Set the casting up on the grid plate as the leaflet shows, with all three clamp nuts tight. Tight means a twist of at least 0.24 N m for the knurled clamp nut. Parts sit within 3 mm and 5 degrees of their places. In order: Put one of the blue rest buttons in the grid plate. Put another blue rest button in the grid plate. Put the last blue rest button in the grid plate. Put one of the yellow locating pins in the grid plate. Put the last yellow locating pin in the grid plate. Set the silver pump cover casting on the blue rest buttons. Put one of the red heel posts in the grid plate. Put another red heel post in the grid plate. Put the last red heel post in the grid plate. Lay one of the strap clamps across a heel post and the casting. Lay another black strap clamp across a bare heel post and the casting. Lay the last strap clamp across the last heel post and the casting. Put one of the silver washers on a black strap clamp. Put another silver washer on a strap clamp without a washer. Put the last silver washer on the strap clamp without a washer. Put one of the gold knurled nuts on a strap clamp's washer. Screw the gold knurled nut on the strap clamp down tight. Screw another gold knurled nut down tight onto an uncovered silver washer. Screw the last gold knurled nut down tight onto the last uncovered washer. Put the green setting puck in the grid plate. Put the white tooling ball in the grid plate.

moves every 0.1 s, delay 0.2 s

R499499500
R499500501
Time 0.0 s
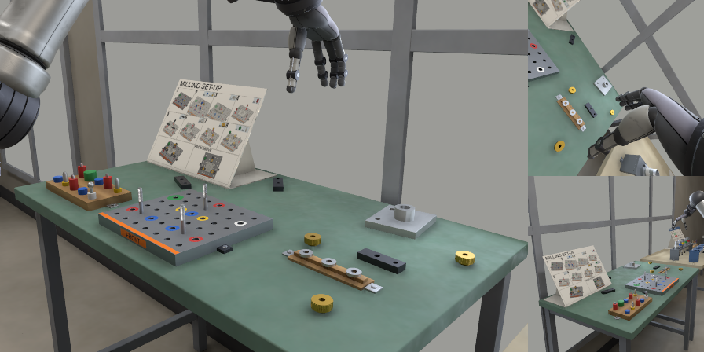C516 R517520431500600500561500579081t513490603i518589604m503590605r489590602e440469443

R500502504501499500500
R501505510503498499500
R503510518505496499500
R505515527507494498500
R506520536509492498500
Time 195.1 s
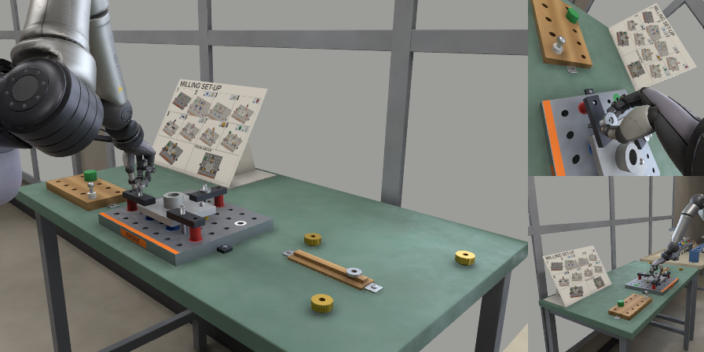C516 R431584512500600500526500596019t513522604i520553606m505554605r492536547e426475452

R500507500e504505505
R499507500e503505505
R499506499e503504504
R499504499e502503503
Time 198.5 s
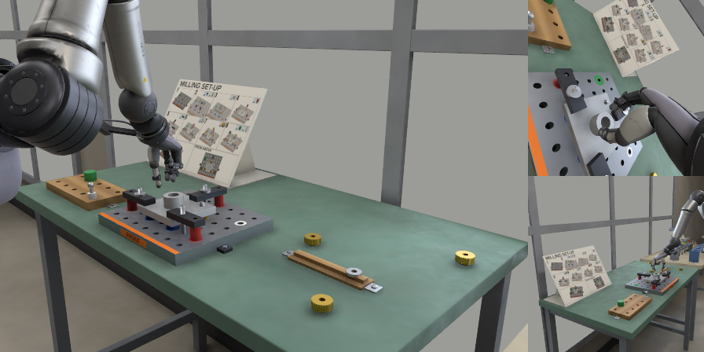C516 R455578497500600501537500593033t512517604i520563605m505562605r492534555e444467443

R565500458499510499500e553499465
R565500458500510500500e550501461
R566501458500510500500e544503459
R565501458500509500500e538505458
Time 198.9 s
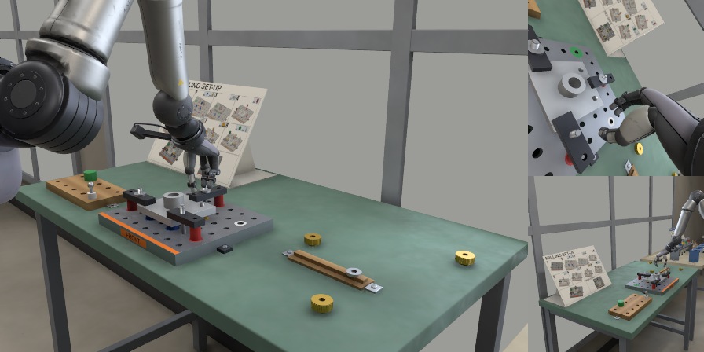C516 R473577486500600500546500589033t512517604i520563605m505562605r492534555e461467432

R565500458499509500500e534506457
R565500459499509500500
R566500459499509499500
R566500459499510499500
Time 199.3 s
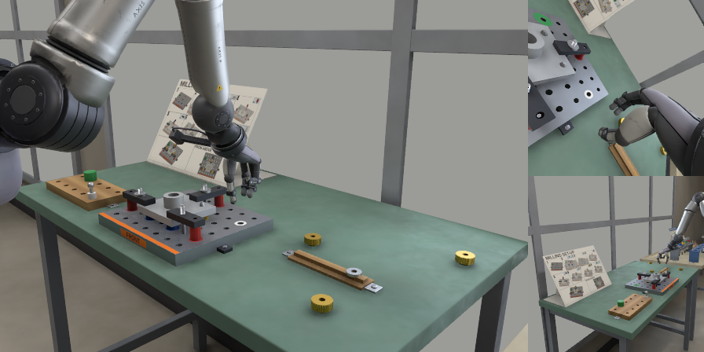C516 R494578473499600500554500584033t512517604i520563605m505562605r492534555e473468418

R565500459500510499500e517510469
R562499461500509499500e512508479
R558499464500508500500e509507488
R556503464499508500500e512510491
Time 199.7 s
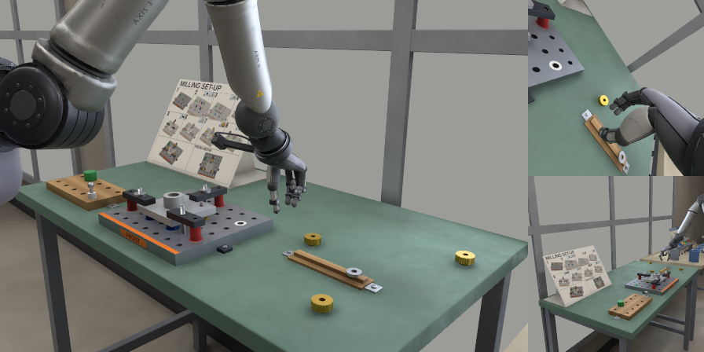C516 R517578459500600501563499578033t512517604i520563605m505562605r492534555e479471407

R557510463498508500500e518517490
R553524466499508499500e524525502
R543542473499507499500e527532526
R528551482e525536541
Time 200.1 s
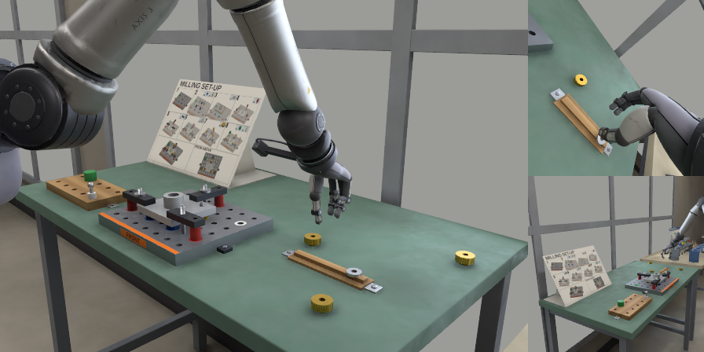C516 R532580449500600500569500573033t512517604i520563605m505562605r492534555e484476404

R514550491e521535541
R505538496e515528529
R501522498e509518516
hold
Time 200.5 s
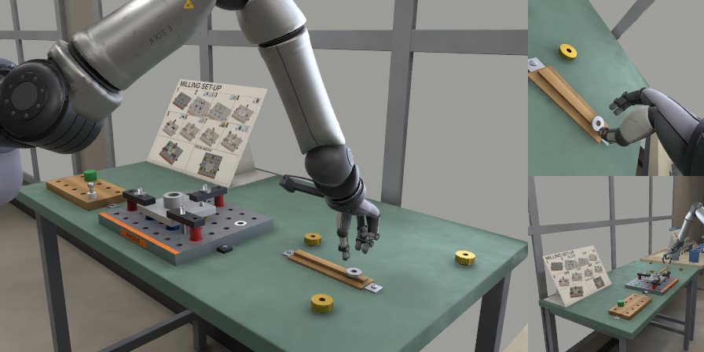C516 R540596444500600499571500570033t512516604i520563605m505562605r492534555e491486415

hold
hold
hold
hold
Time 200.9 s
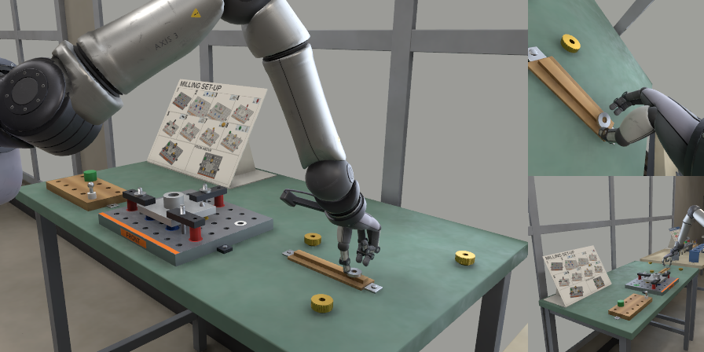C516 R540598444500600500571500570033t512516604i520563605m505562605r492534555e492488417

hold
R498499501
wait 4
R497491500t500499500
R493483499
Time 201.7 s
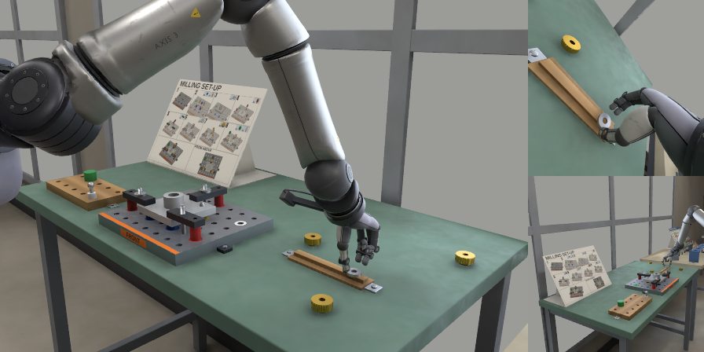C516 R540598444500600500571500570033t512516604i520563605m505562605r492534555e492488417

R483477497
R474478495
R471484494500500501500
R474491495
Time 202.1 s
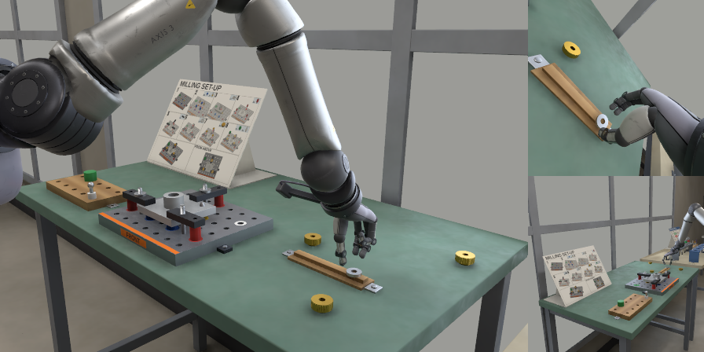C516 R536593444500600500571500570034t512516604i520563605m505562605r492534555e488483417

R482496496
hold
R496499499500500500500
hold
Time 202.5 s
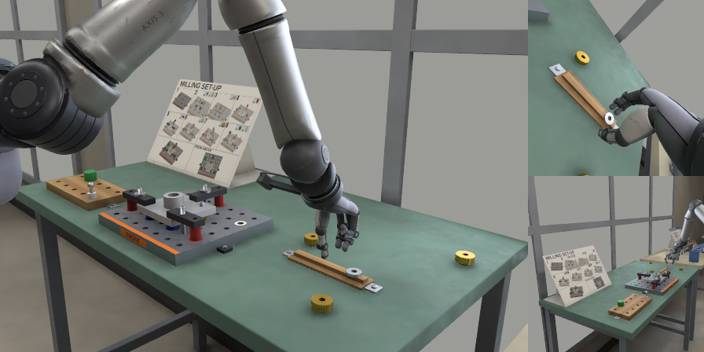C516 R529590442500600500571501570034t512516604i520563605m505562605r492534555e484479419

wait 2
B502496500
B508485500
B516471499
B522462498
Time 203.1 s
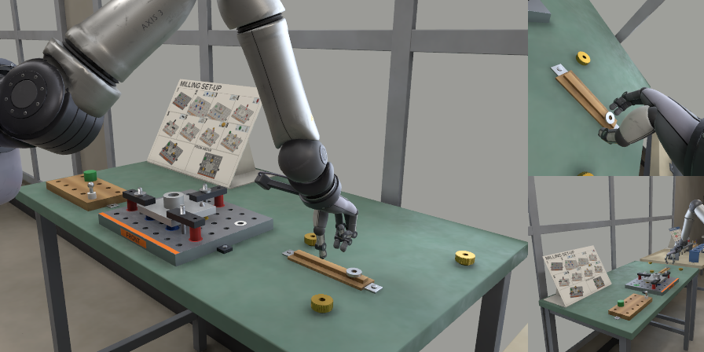C516 R530590442500600500571500570034t512516604i520563605m505562605r492534555e487479419

B523461498
B518469499
B509483500
hold
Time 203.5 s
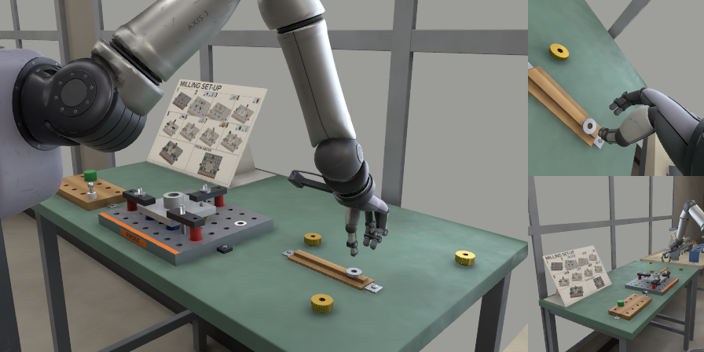C516 R550591447499600500572501570034t512516604i520563605m505562605r492534555e503479423

hold
hold
hold
hold
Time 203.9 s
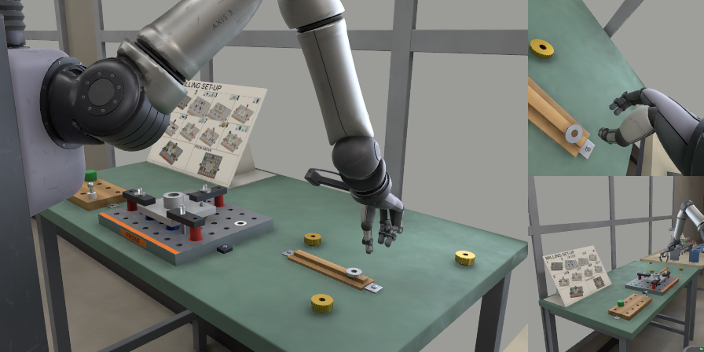C516 R549590447500600500572500570034t512516604i520563605m505562605r492534555e504479424

hold
hold
hold
hold
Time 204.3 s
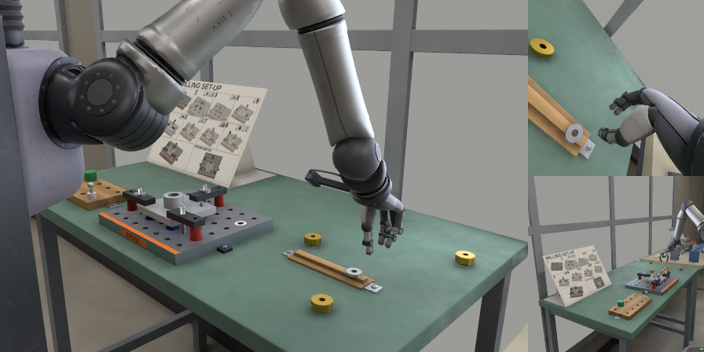C516 R549590447500600500572500570034t512516604i520563605m505562605r492534555e504479424

R492501498
R483504496
R474510494
R471516493
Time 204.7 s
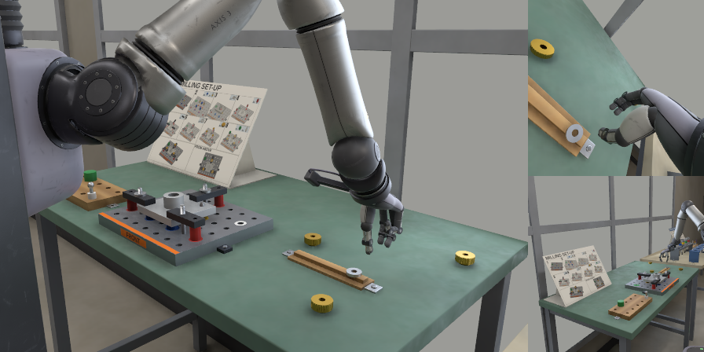C516 R548591446500600500572500570034t512516604i520563605m505562605r492534555e504479425

R476519494
R485519496
R492513498500499500500
hold
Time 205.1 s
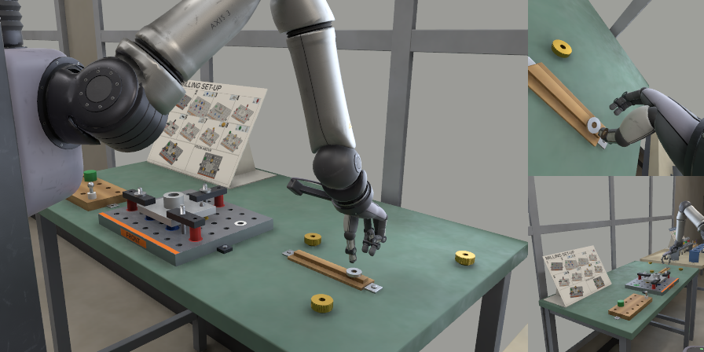C516 R541595445500600500571500570034t512516604i520563605m505562605r492534555e504482430

R498502500
hold
hold
hold
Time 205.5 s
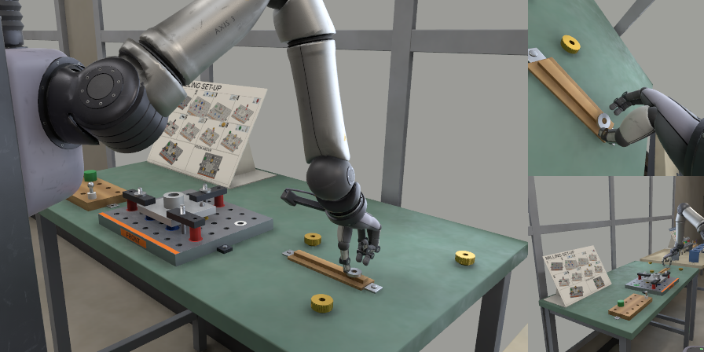C516 R540598444500600500571500570034t512516604i520563605m505562605r492534555e505483431

R499507500t500502500m500499500
R498513500t501506500i500497500m500497500r500500499
R498513500t500504500i500496500m500495500r500501500
Rt500504500i500496500m500495500r500501500
R499503499t500503500i500496500m500495500r500500501
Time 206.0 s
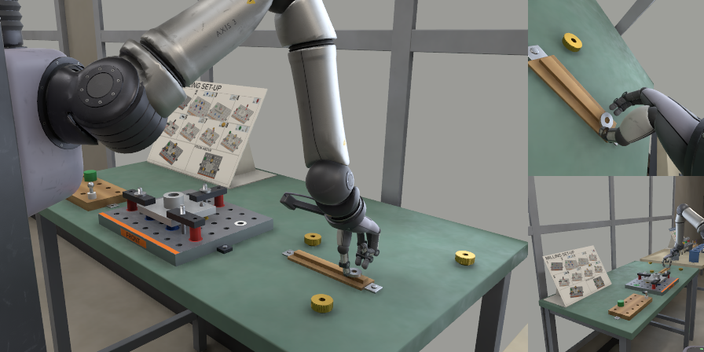C516 R540601444500600500571500570028t513520604i520560605m505560605r492534555e507486432

Ri500496500m500495500
Rt500503500i500496500m500497500
Rt500498500i500496500m500500499
hold
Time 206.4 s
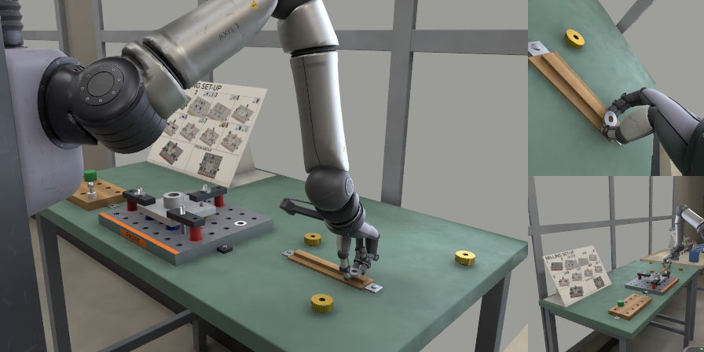C516 R539602444500600500571500570022t513521604i520556605m505556606r492534556e507486432

Rt500504499i500499499m500497499r500500499
Rt501510498i500498499m500494499r500500497
Rt500507499m500496499
Rt500506499m500496499
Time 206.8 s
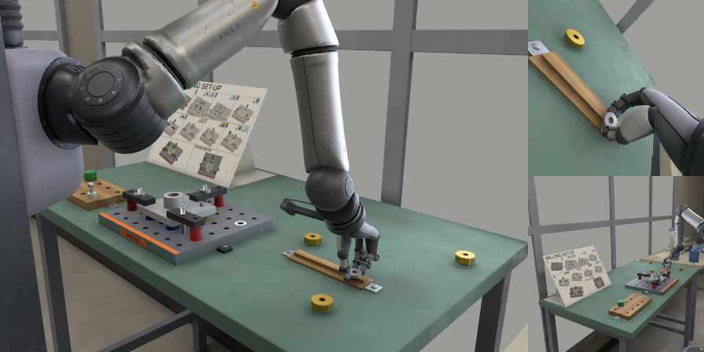C516 R539602444500600500571500570021t513521604i520554605m506555605r492534555e507486432

Rt500506499i499497500m499495499r500500498
Rt500507499r500500498
Rr500500498
hold
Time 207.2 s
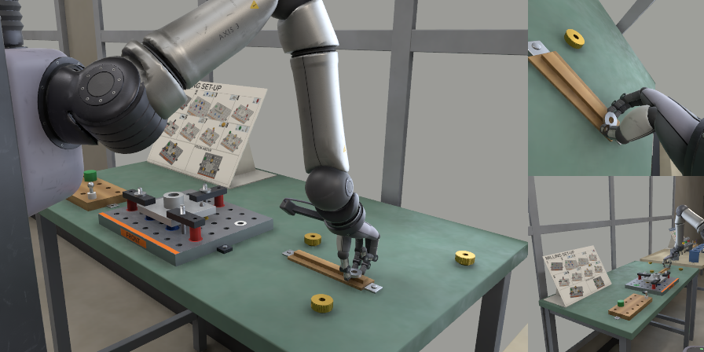C516 R539602444500600500571500570020t513522604i520553605m505554605r492534552e507486432

Rt500508498m500495498r500500498
hold
hold
Rr500501498
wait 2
R499487500
R498472501500499500500r500501499
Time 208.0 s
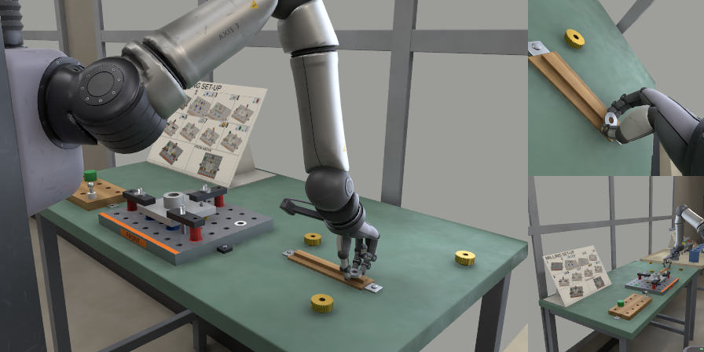C516 R539602444500600500571500570019t513522604i519553605m505554605r492535548e507486432

R495453504500496499500
R490441507500492499500e462453481
R481437514500484499500e453453486
R472440521500476500500t499508498e448460498
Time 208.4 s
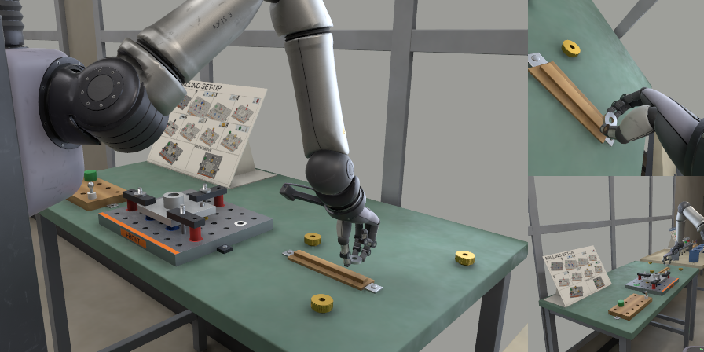C516 R538588446500600500567500574019t513522604i519553605m505554605r492536547e501477429

R464453527500468500500t499509498i500497499m500494498e449473517
R457467532499463500500t499510498i500496499e453486534
R452482535499460501500m500493497e462497539
R449492537499458501500e472501532
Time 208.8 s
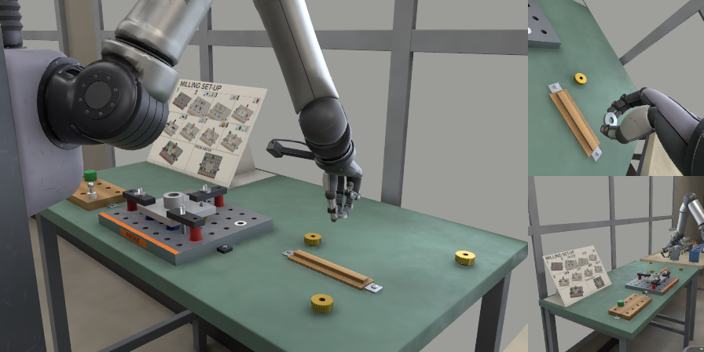C516 R529574453501600500545499589019t512522604i520553605m505554605r492536547e485466431

R447498536500457502500t501511497
R446500533500457501500
R445500530500457501500
R443499528500457500500
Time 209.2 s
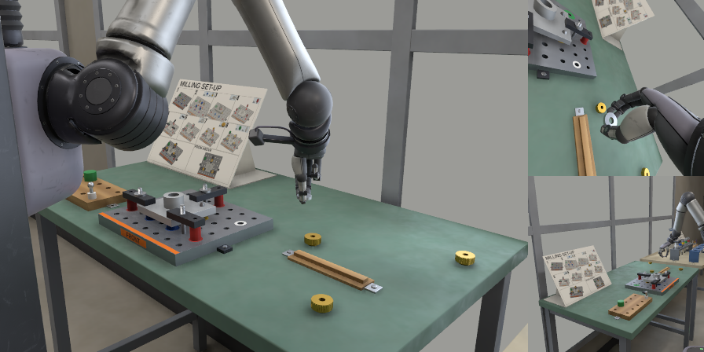C516 R514573464501600500501500600019t512522604i520553605m505554605r492536547e477466440

R441499526500457501500
R440499524500457501500
R438500521500457501500
R437500519500458500500
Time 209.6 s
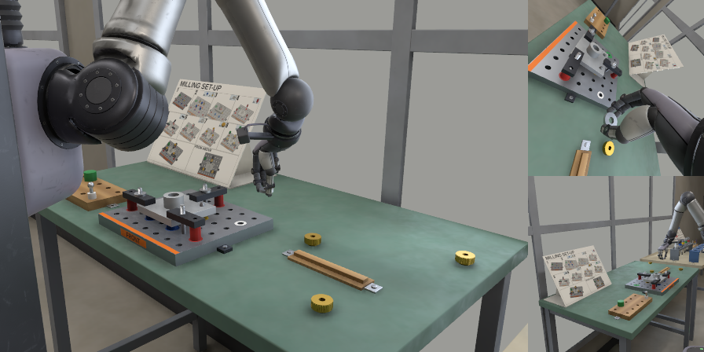C516 R496573473500600500456501590019t512522604i520553605m505554605r492536547e470467444

R435501517501458500500
R434504516501458500500e474504511
R434510515500458501500e483507512
R439517514500461501500e488511516
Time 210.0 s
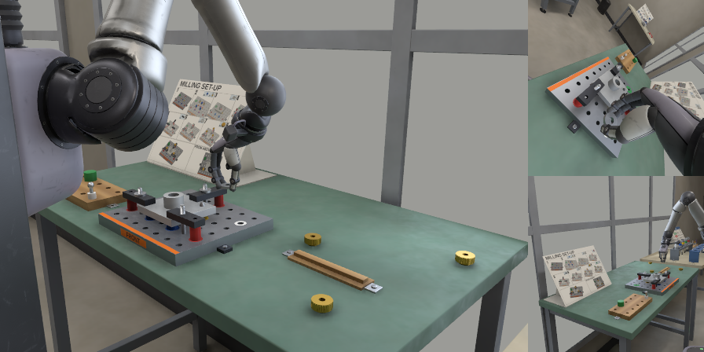C516 R477573479501600500421501561019t512522604i520553605m505554605r492536547e461467448

R453524511500470501500e496515520
R470526507500481501500
R485520503
Rt501509498i499498499
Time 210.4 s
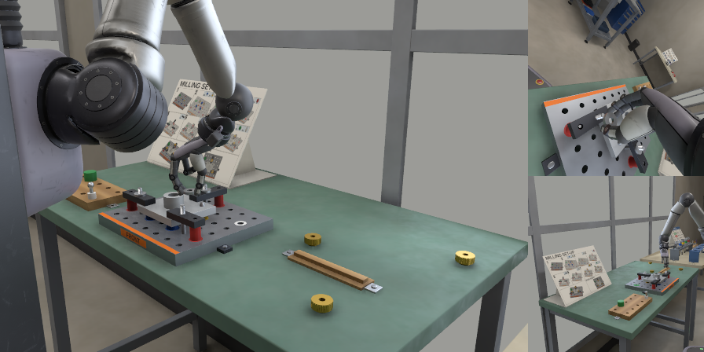C516 R460580483500600500404500528019t512522604i520553605m505554605r492536547e459471453

R497504500t501507499m500494498
hold
Ri500499500
Rt500508498m500495498
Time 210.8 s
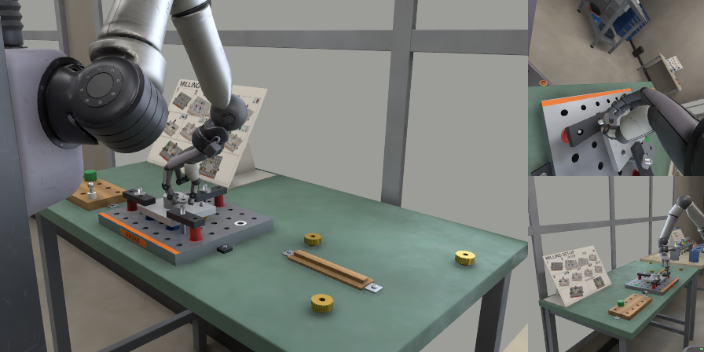C516 R459582483500600500404500527020t513521605i519553605m505554605r492536547e460473456

hold
R499501498
R498503498
R498505498
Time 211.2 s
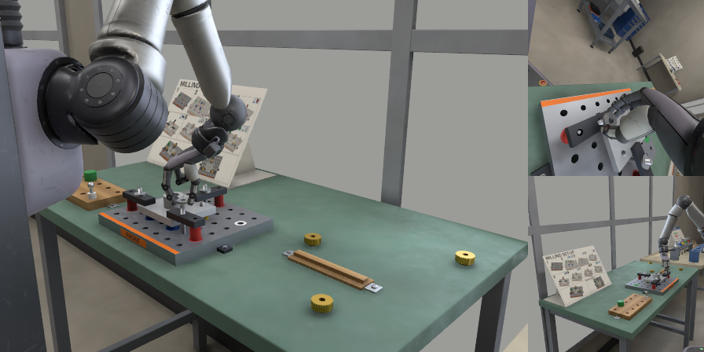C516 R459582483500600500404500527020t513522604i520553605m505554605r492536547e460473456

R499506499
R499506499
R499507499
R499507499
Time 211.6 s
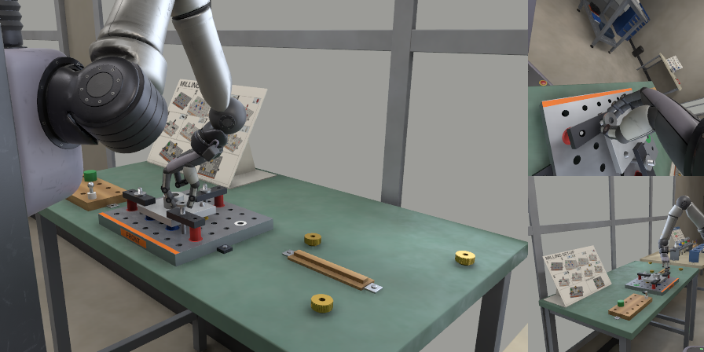C516 R459585482500600500404500527020t513522604i520554605m505554605r492536547e460474456

R499507500
R499506500
hold
hold
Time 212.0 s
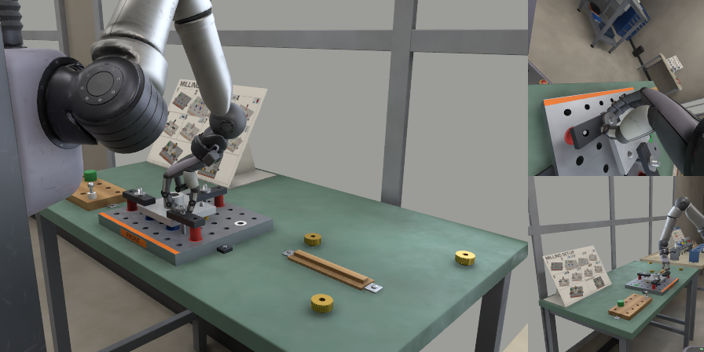C516 R459587482500600500404500527020t513522604i520554605m505554605r492536547e461476458

R499499500
Rt499508498i499497499m500494497
hold
hold
Rt500509498i500498499
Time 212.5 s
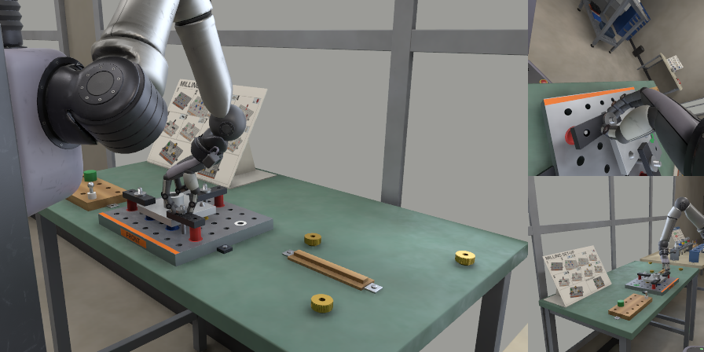C516 R459587482500600500404500527019t513522604i519553605m505554605r492536547e461476458

hold
Rm500494498
Rt500504499i500499500m500497499
Rt500499500i499500500m499500500
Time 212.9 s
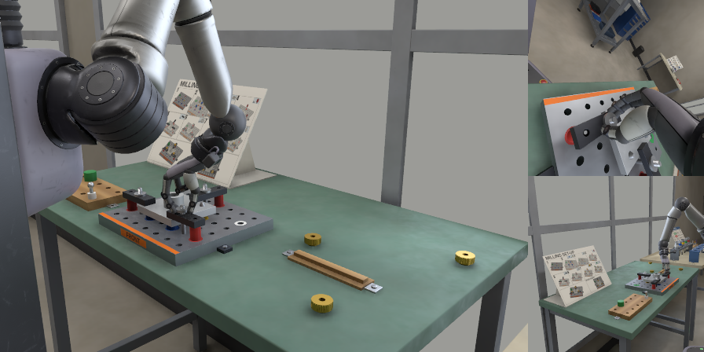C516 R459587482500600500404500527019t512522604i520553605m506554605r492536547e461476458

Rt500498500i500502500m500502500
Rt500497500i500503500m500503500
Rt500497500i500504500m500504500
Rt500497500i500505500m500504500
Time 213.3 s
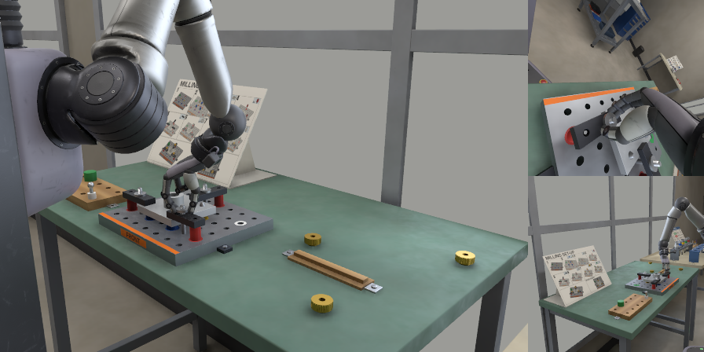C516 R459587482500600500404500527023t512519604i519554605m505556605r492536547e461476458

Ri500505500m500504500r500499504
Rt501499500
Rt501500500r500500505
Rr500499505
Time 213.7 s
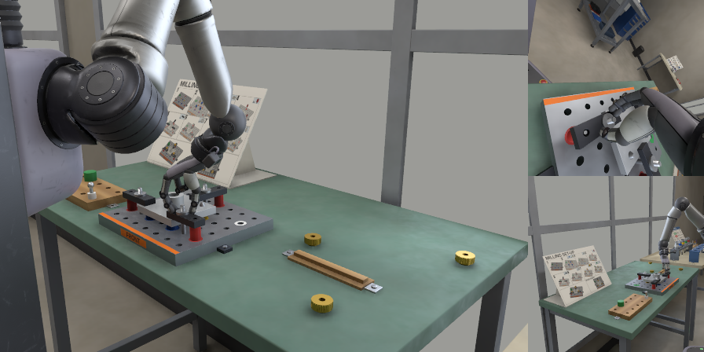C516 R459587482500600500404500527031t512517604i519560605m505560605r492535549e461476458

Ri500501500
hold
Rr500500501
hold
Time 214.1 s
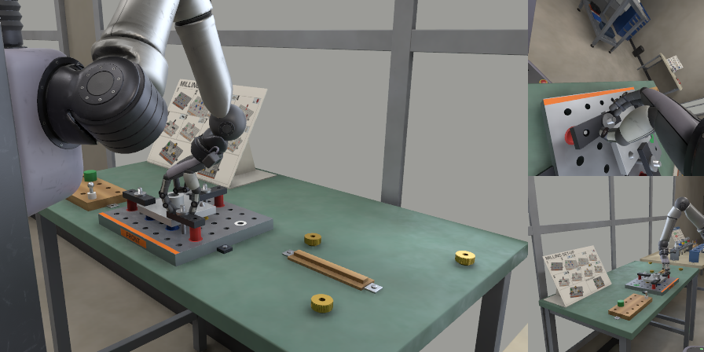C516 R459587482500600500404500527032t513517604i519561605m505561605r492534555e461476458

hold
R502487499500501500500m500501500
R506475499500504500500
R520462500500513499500
R533458500500523499500t500496500i500505500m500504500
R547464500500532500500
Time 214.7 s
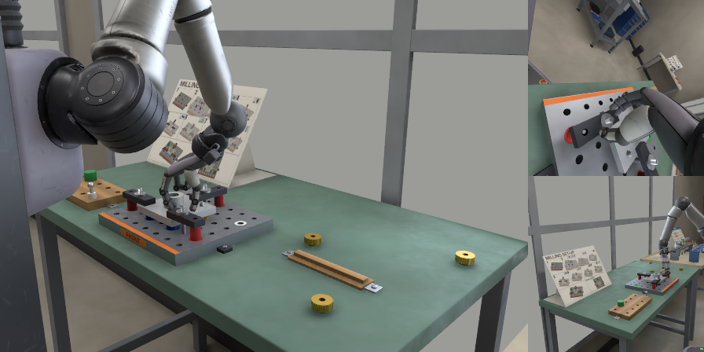C516 R461581482500600500405500531032t513517604i520562605m505562605r492534555e460472454

R555474501500538500500
R559485501500541500500
R560493502500542500500
R560497501500542500500
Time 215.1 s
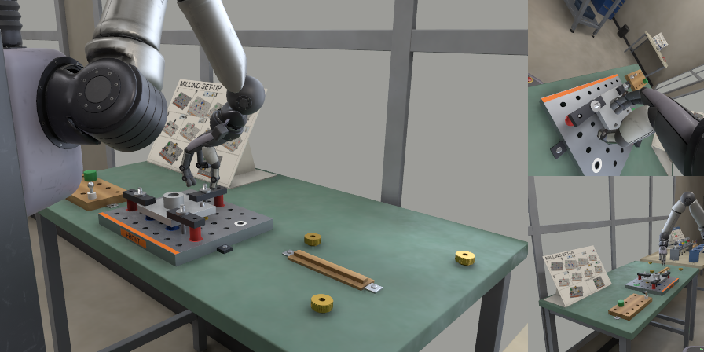C516 R477572483500600500422500563040t512513604i520566605m505566605r492534555e462467448

R561499501500542499500e523502495
R561500501500542499500
R561501501500542499500
R560506501500541499500
